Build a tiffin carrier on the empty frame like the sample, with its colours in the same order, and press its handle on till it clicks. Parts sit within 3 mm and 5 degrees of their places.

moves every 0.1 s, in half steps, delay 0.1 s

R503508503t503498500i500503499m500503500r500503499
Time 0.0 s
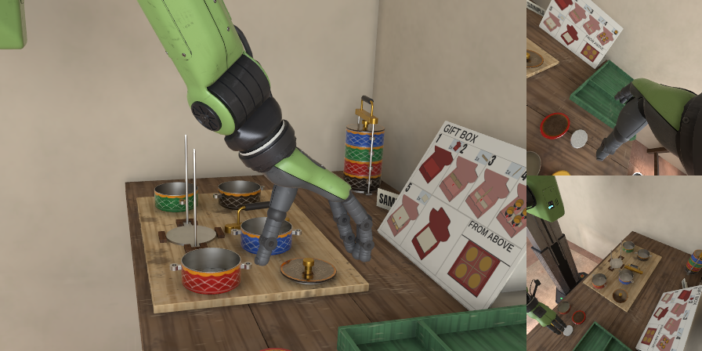C516 R516571416500600500595500531096t515488623i521606624m504606625r487607622e459465381

Rt501488495i501511495m500512497r499512496
Rt501483492i501511495m500512498r499511496
Rt500485493i501510495m500509498
Ri501506497
hold
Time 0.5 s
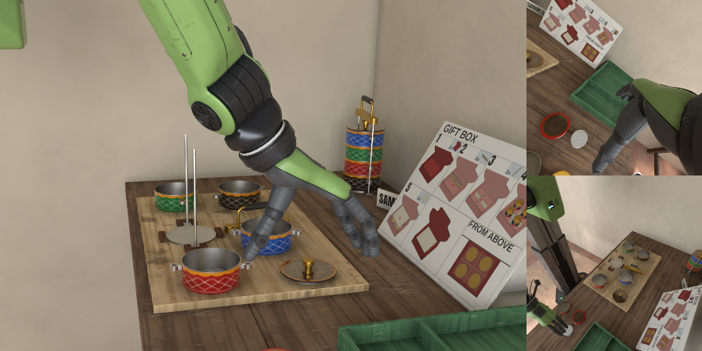C516 R516571416500600500595500531096t517473617i522616619m504619623r487618618e459465381

Rm500501500
hold
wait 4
R503502503e503492503
R503488503e503478503
R503472503e503462503
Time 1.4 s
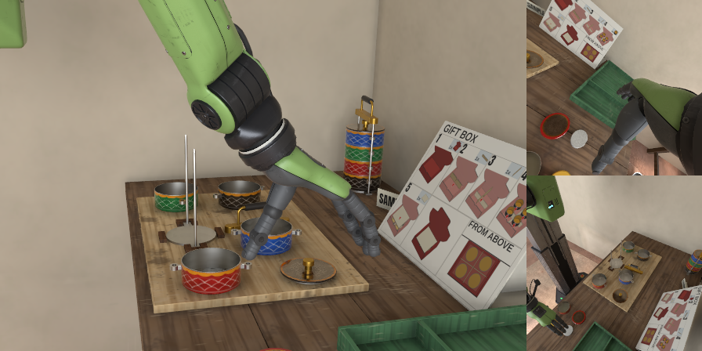C516 R516570416500600500595500531096t517473617i523619618m504620623r487618617e459463381

R503464503e501454502
R501468502e501458502
R501482502e503470503
hold
hold
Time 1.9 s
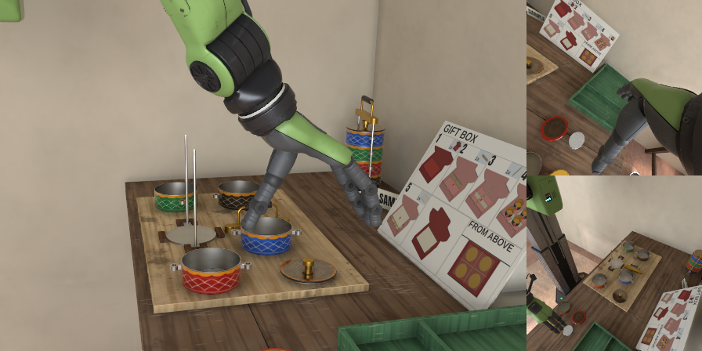C516 R515561416500600500595500531096t517473617i523619618m504620623r487618617e459455381

R505510503
hold
hold
R495512494503508497500
R489518484508516493500
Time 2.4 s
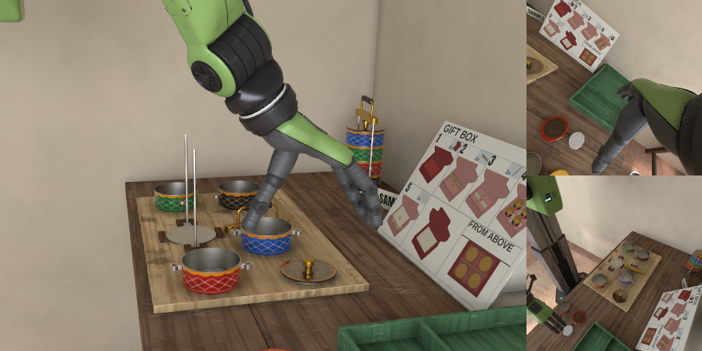C516 R515562415500600501596499529096t517473616i523619618m504620623r487618617e458456380

R484520475508524491500
R478522471509530489500
R477524473509534489500
R479524476511536491500
R480524477511536491500
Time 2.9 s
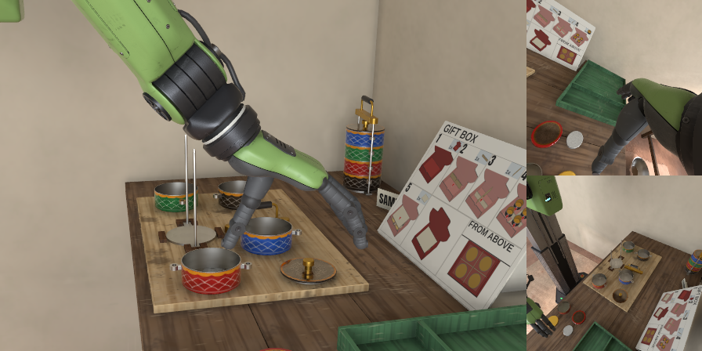C516 R510566408511599508599489500096t517472616i523619618m504620623r486618617e442470369

R482526479508534491500
R483524480506534492500
R484522482508536493500
R484522482507536496500
R486522483507536496500
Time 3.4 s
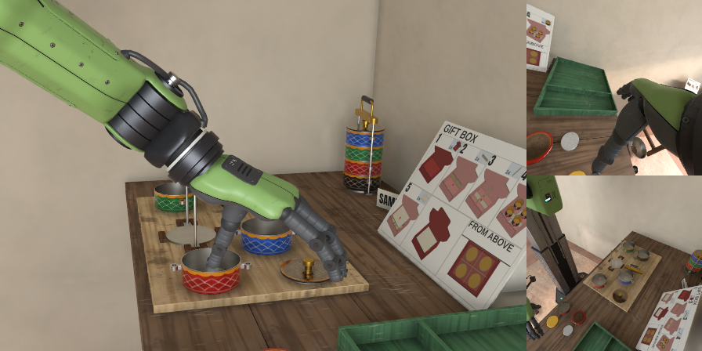C516 R505571402520597510593484467096t517472616i523619618m504620623r486618617e425488365

R487522485506538495500
R487524485505538496500
R487526485506536498500
R490528485504536499500
R492528488506536500500
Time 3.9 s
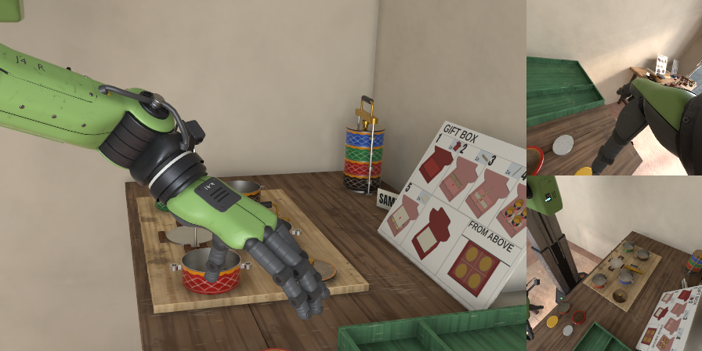C516 R501576397526596508576485436096t517472616i523619618m504620623r486618617e414507370

R492528491504536502500
R492528491505538503500
R493530492505538503500
R495530494504536505500
R495528494504536507500
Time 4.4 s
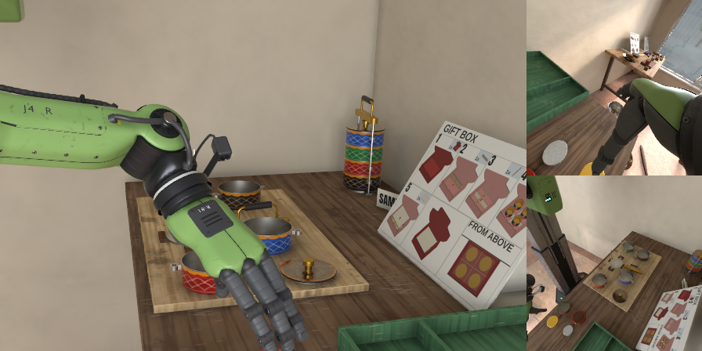C516 R500583394525597504550491414096t517472616i523619618m504620623r486618617e411523380

R496526495504534507500
R496524495502532506500
R497520497502524506500
R499514498501516504500
R500510500501510502500
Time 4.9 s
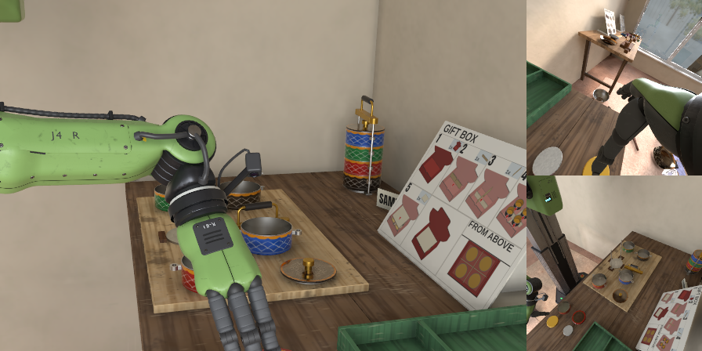C516 R499588392520598501527495404096t517472616i523619618m504620623r486618617e414531388

hold
R500504503500500500500
hold
hold
R501506504
B500500502
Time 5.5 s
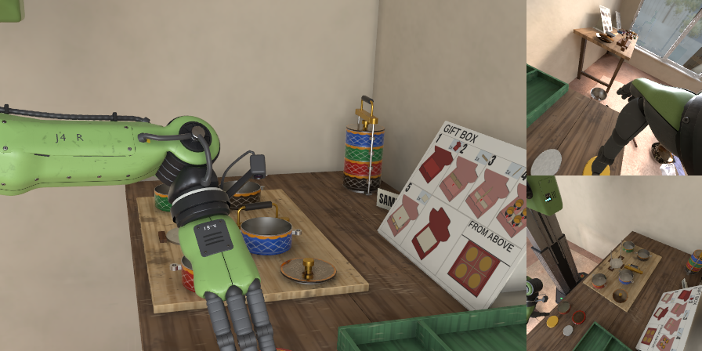C516 R499588392520598501525496403096t517472616i523619618m504620623r486618617e414531388

B500500508
B499500516
B498500525
B498500534
R500504506 B498500542
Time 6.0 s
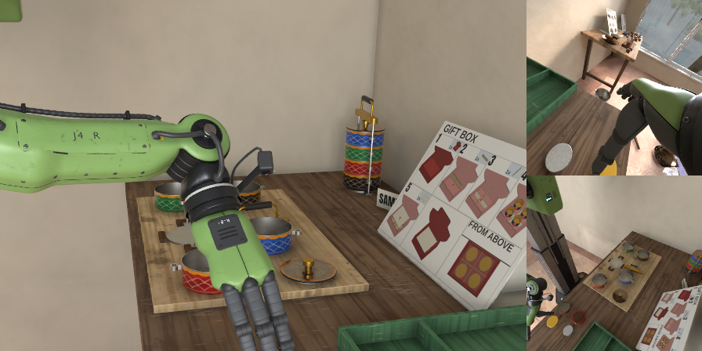C516 R504588401520598502532496405096t517472616i523619618m504620623r486618617e420531391

R501504507 B498500549
B498500556
B497500562
B496500568
B496500573
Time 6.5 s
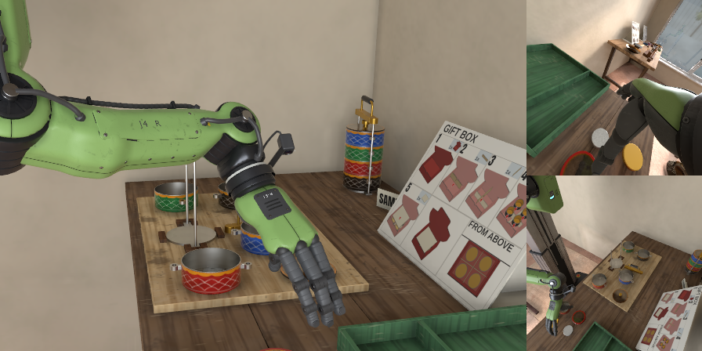C516 R517588430519598507551496414096t517472616i523619618m504620623r486618617e437531402

R500504506 B497500576
B496500579
B496500582
B496500583
R497504503500498500500 B496500583
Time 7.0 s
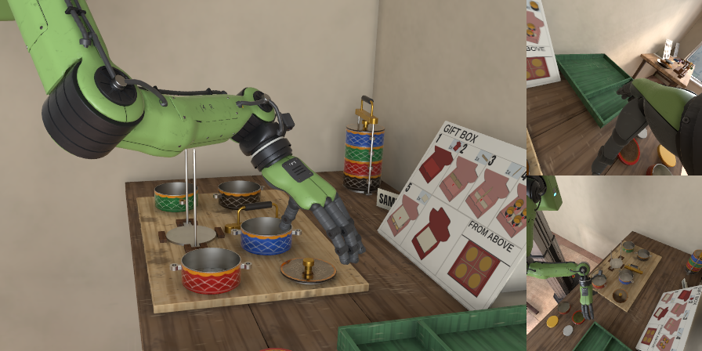C516 R524588473516598512575496433096t517472616i523619618m504620623r486618617e456532423

B496500582
R498506504500500500500 B496500581
R498506504 B496500579
B496500576
B496500571
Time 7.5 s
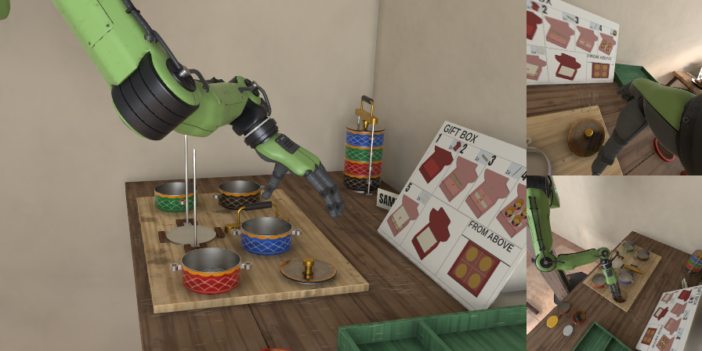C516 R518588517512598516591496459096t517472616i523619618m504620623r486618617e468532448

B496500566
B497500561
B497500554
R498506501 B498500547
B498500539
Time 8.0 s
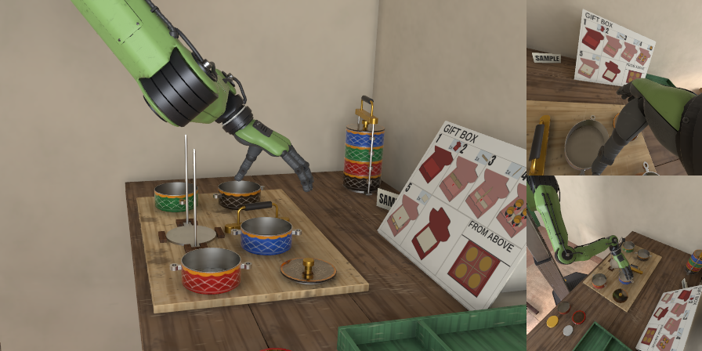C516 R505588546508598518598496480096t517472616i523619618m504620623r486618617e471532468

B498500531
B499500522
R496504498 B499500514
R497506500 B500500506
B508500507
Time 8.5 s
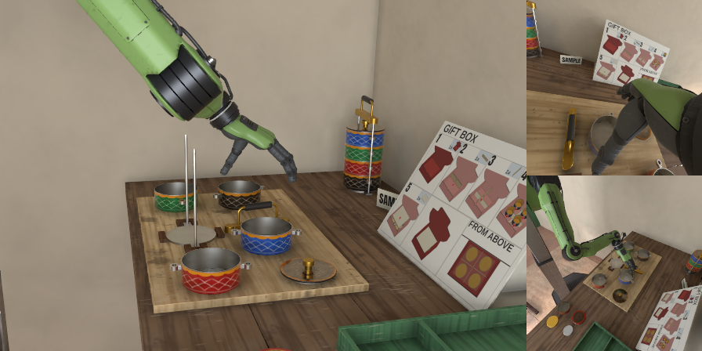C516 R500588555507598519599496487096t517472616i523619618m504620623r486618617e472531475

B522500516
B537501526
B548501534
R495508515 B555502539
B557502541
